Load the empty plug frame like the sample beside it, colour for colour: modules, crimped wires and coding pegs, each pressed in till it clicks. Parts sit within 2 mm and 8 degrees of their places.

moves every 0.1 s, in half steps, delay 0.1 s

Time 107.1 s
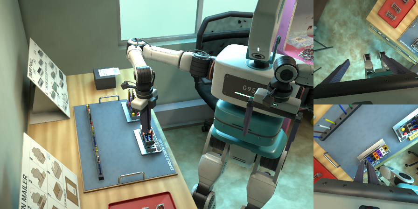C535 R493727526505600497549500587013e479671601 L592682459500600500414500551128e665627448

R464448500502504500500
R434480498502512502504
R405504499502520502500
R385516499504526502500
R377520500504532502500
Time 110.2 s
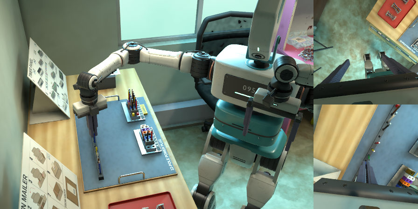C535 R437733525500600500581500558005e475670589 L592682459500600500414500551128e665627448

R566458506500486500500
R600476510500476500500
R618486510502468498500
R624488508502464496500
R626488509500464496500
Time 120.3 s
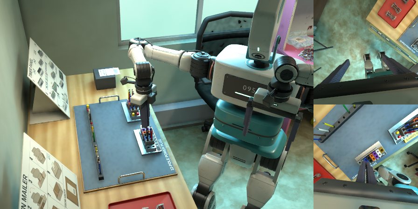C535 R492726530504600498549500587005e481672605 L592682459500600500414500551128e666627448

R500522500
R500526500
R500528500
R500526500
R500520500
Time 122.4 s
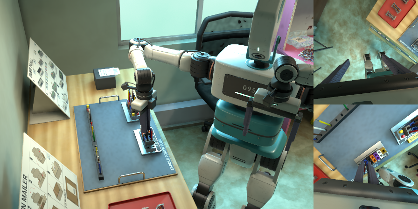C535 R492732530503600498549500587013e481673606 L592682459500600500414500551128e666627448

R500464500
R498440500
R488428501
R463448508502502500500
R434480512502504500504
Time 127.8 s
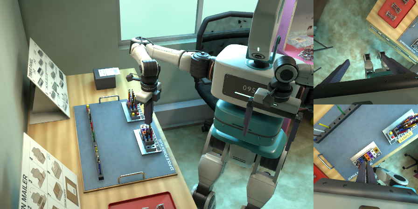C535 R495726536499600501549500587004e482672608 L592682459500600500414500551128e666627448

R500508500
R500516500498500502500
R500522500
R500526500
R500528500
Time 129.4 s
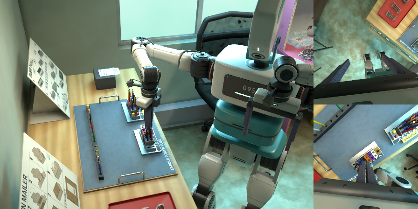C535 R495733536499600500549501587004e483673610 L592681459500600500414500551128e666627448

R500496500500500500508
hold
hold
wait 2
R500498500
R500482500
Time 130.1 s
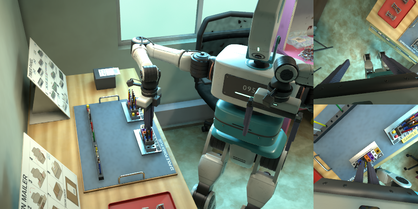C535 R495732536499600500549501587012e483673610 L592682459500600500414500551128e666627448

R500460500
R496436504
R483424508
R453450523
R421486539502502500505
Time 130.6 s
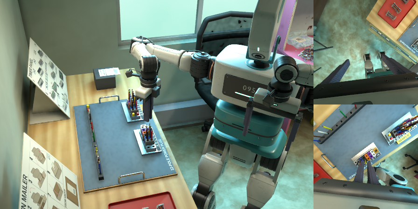C535 R493719537499600499549501587012e483672609 L592682459500600500414500551128e666627448

R397508554
R386514559500500500500e529508544
R380516561e523508531
R380516561500500500500e512504518
R380516561e503500506
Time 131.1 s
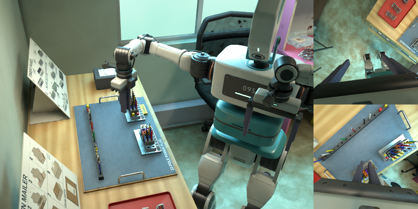C535 R466720550500600499549500587017e489673619 L592682459500600500414500551128e666628448

R378516562e495498495
R378516562e487498486
R382516559e481496476
R397518550e479496471
R419522541e481498472
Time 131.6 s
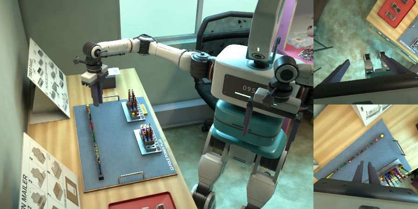C535 R434723566501600499550500587017e487673616 L592682459500600500414500551128e666627448

R453528525
R481530508
R496520500
hold
R500502500
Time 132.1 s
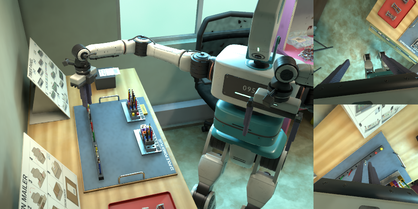C535 R423730572500600500549500587017e485673613 L592682459500600500414500551128e666627448

hold
hold
hold
R500524500
R500546500500498498500
R500544502
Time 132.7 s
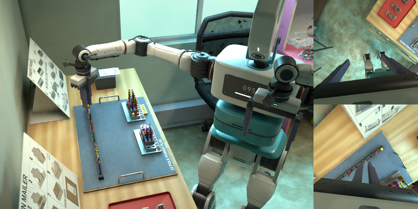C535 R423734572500600500549500587017e485673613 L592682459500600500414500551128e666627448

R498528500500500500483
R500512500
hold
hold
R500500500
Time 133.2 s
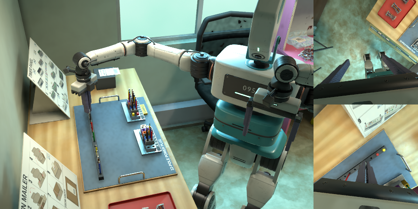C535 R423739572500600500549500587005e485673613 L592682459500600500414500551128e666627448

hold
R500498500
R500482500
R502462498
R513448491
R530446481
R561462463
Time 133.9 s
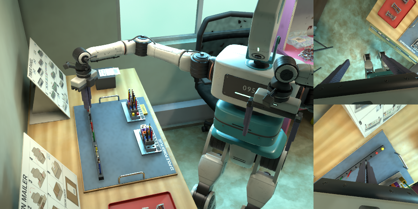C535 R424732571500600500549500587005e486673613 L592682459500600500414500551128e666627448

R591480444e514504522
R608490436e514506522
R612490435e509504513
R613490433e500500502
R613492431e493500493
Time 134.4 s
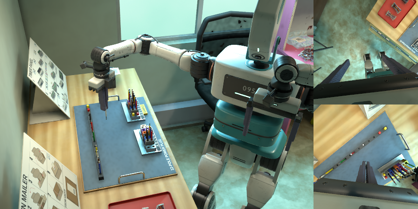C535 R451725555499600500549500587005e489673618 L592681459500600500414500551128e665627448

R613492431e484498482
R613492433e477498469
R612500439
R605508446
R577510465
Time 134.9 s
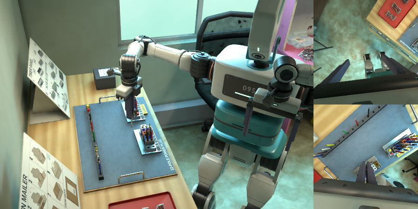C535 R478723540499600500549500587005e485673612 L592682459500600500414500551128e665627448

R546510481
R525510491
R513506495
hold
hold
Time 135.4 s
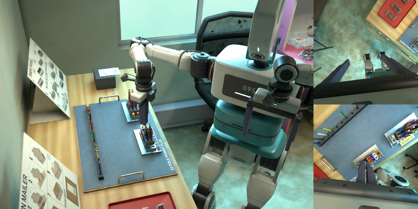C535 R490725535500600500549500587005e482672608 L592682459500600500414500551128e665627448

R500500500
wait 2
R500504500
R500510500
R500518502
R500522502
R500526500500500502500
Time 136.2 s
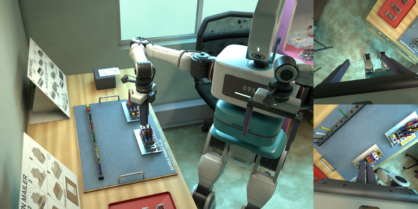C535 R490728535500600500549500587005e483673608 L592682459500600500414500551128e666627448

R500528498
R500526500
R500520500
R500518500
hold
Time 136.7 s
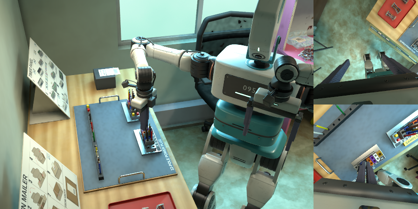C535 R490733535500600500549501587005e483673609 L593681459500600500414500551128e666627448

R500508500
R500500500
R500496500
hold
hold
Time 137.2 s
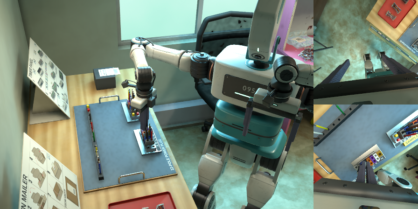C535 R490733535500600500549500587005e483673609 L592682459500600500414500551128e666627448

hold
R500496500502500500510
R500496500502500500508
R500496500500500500500
hold
R500498500
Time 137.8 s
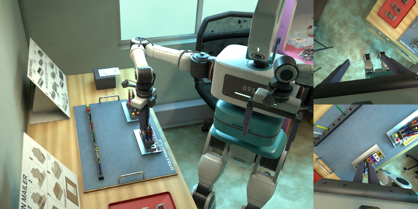C535 R490732535500600500549500587015e483673609 L592681459500600500414500551128e665627448

R500484500
R500464500
R498440502
R489428505
R464448516
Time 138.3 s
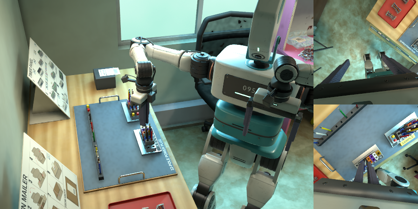C535 R490724535500600500549500587013e482672608 L592682459500600500414500551128e666627448

R436478529500500500505
R411502542
R394512550
R387516551e516508522 Le500498500
R387518551
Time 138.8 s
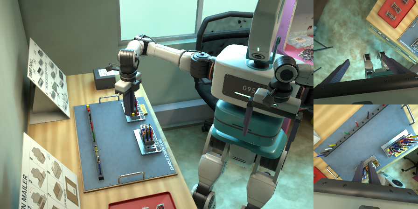C535 R471718543501600500549500587018e486672614 L592682459500600500414500551128e666627448

R387518551
R387518553
R385516551
R388516549
R407518541
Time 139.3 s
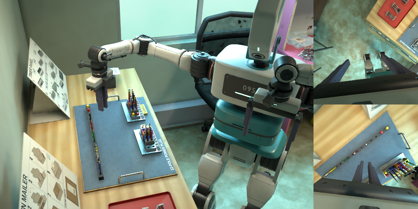C535 R441723557501600500549500587018e486673614 L592682459500600500414500551128e666627448

R430522530
R460528515
R485528504
R498518500
hold
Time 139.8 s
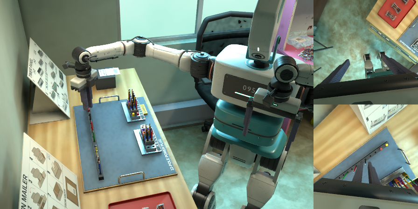C535 R425730564500600500549500587018e484672610 L592682459500600500414500551128e666627448

hold
hold
hold
R500526500
R500548498
R500544500
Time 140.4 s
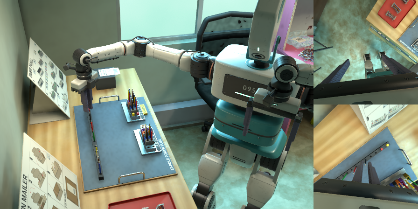C535 R425732564500600500549500587018e484672610 L592682459500600500414500551128e666627448

R498526500500500500482
R500512500
hold
hold
R500498500
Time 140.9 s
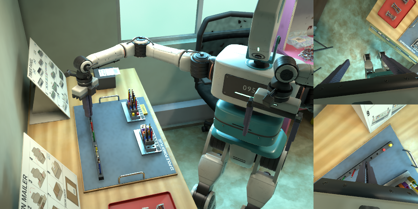C535 R425739564500600500549500587005e484673611 L592682459500600500414500551128e666627448

R500484500
R500466498
R511450495
R527444491
R561458479
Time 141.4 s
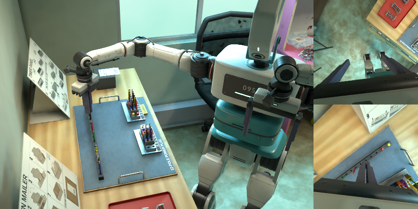C535 R427731563500600500549500587005e484672611 L592682459500600500414500551128e666627448

R592478466e519508528 Le502500500
R609490460
R616490459
R620492458
R618492457
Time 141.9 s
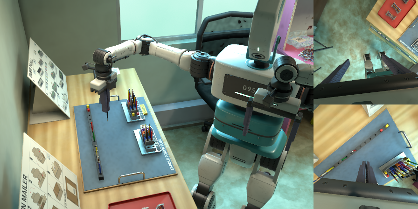C535 R450725555499600500549500587005e489673618 L592682459500600500414500551128e666627448

R618490457
R618492457
R615500461
R605508464
R575512475
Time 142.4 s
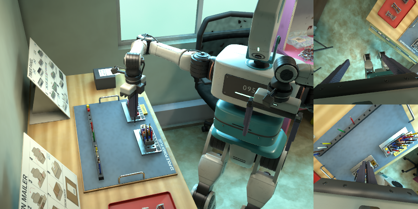C535 R484723543498600500549500587005e487672616 L592682459500600500414500551128e666627448

R546512485
R523508493
R513504495
hold
hold
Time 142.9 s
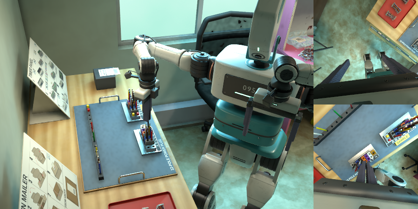C535 R493725540500600500549500587005e486672614 L592682459500600500414500551128e666627448

hold
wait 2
R500504500
R500510498
R500516498
R500522500
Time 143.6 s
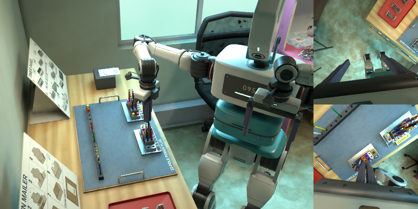C535 R494727540500600500549500587005e486672614 L592682459500600500414500551128e666627448

R500526502
R500528500
R500526500
R500520500e498506502
R500518500e498506500
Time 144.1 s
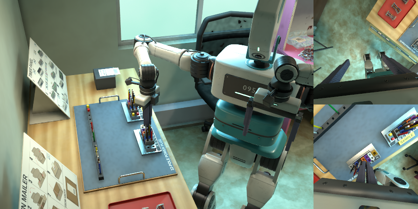C535 R494733540500600500549500587005e486673615 L593682459500600500414500551128e666627448

Re498504500
R500508500
R500498500
R500496500
hold
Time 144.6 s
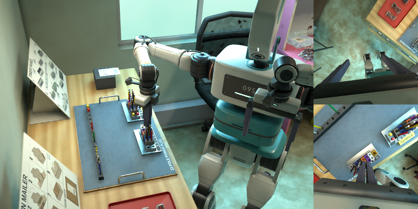C535 R494733540500600500549500587005e486673614 L592682459500600500414500551128e666627448

hold
hold
R500496500500500500510
R500496500500500500508
hold
hold
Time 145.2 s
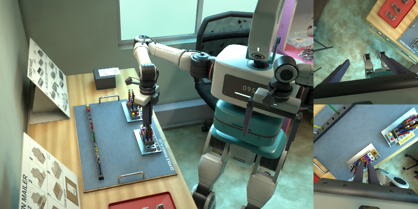C535 R494732540500600500549500587015e486673615 L592681459500600500414500551128e666627448

R500498500
R500484500
R500464500
R498440498
R493426489
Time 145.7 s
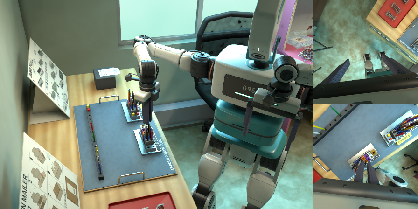C535 R494727540500600500549500587013e486673614 L592682459500600500414500551128e666627448

R473448469500504500500
R454480446500508500505
R436502424502516500500
R424512411502522500500e467490418
R421516404500524500500
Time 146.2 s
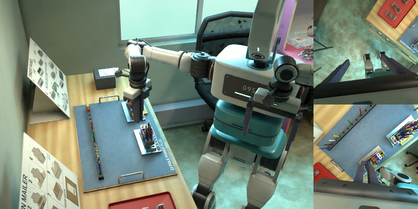C535 R482718526500600501557499582014e479671601 L592682459500600500414500551128e666627448

R419516404498526502500
R418518406498528504500
R419518404500526504500
R419518404500524502500
R420518408498522502500
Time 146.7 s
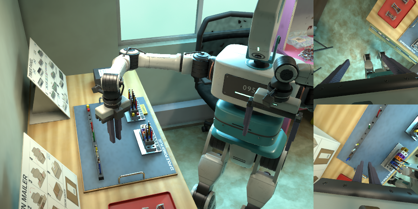C535 R459723498501600501576498565018e473670569 L592682459500600500414500551128e666627448

R432520424498516504500e506494412
R448522442498508504500
R470524466498504504500
R487530488
R496520500
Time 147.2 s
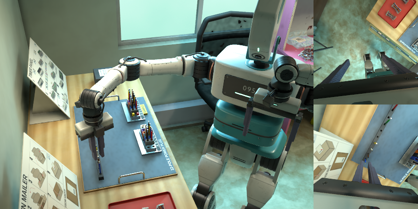C535 R448728485501600501581499558018e475670554 L592682459500600500414500551128e666627448

hold
hold
hold
hold
R500526502
R500548504
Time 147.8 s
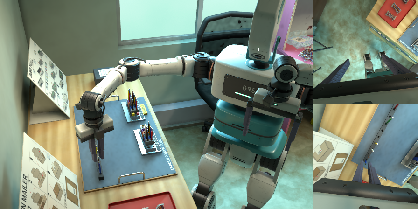C535 R448730485500600500581500558018e474671554 L592682459500600500414500551128e666627448

R500544504
R500526500500500500482
R500512500
hold
hold
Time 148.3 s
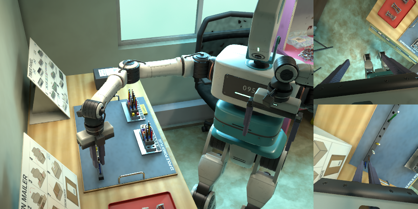C535 R448739485500600500581500558014e474674555 L592682459500600500414500551128e666627448

hold
hold
R500496500
R500484500500498500500
R500466500500496500500
R504444504500494500500
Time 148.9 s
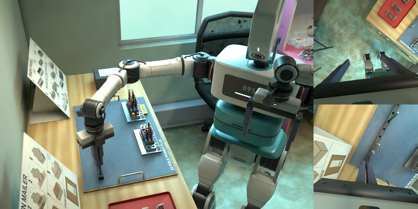C535 R448738485500600500581500559005e474674555 L592682459500600500414500551128e666627448

R511432513500490500500
R532450540500486500500
R551474566500484500500
R563488586500480498500
R572494595502478498500
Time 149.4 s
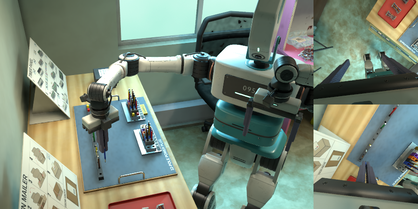C535 R454725493499600500574501567005e473670566 L592682459500600500414500551128e666627448

R575496597502476498500
R575496599502476498500
R577496600502476496500
R575498597502478496500
R574504593502482496500
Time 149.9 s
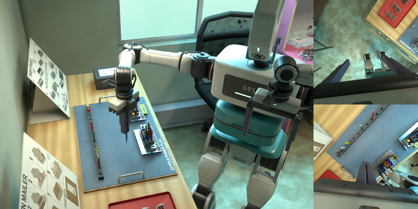C535 R475723522499600500556501583005e478672599 L592682459500600500414500551128e666627448

R569510583502486498500
R550514558
R529512532
R514508516
R509504509500500498500
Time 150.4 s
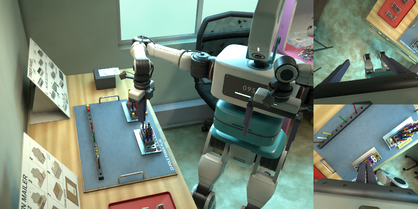C535 R488725538499600500549500587005e484672612 L592682459500600500414500551128e666627448

hold
hold
hold
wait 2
R498504500
R498508500
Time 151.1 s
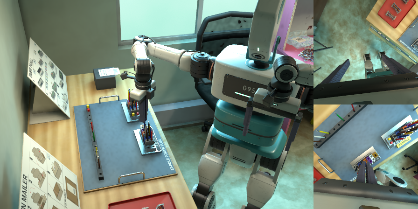C535 R489726539500600500549500587005e485672613 L592682459500600500414500551128e666627448

R500516500
R502522500
R500528500
R500528500
R500524500
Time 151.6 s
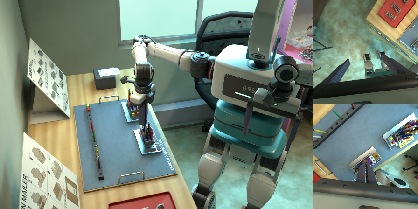C535 R489731539500600500549500587005e486672613 L592682459500600500414500551128e666627448

R500520498
R500516500
R500516500
R500508500
R500498500
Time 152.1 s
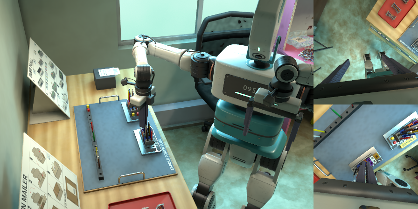C535 R489733539500600500549500587005e486672614 L593682459500600500414500551128e666627448

R500496500
hold
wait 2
R500496500500500500510
R500496500500500500508
hold
